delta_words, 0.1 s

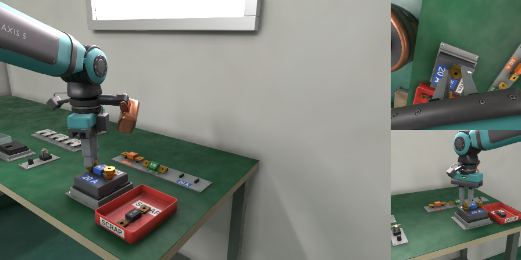R -244 272 586, 0 100 0, -2 0 100, 23. Camera 359, 1 31 95, 100 -4 0

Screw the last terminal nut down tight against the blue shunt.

R near 1 cw 30 close 23
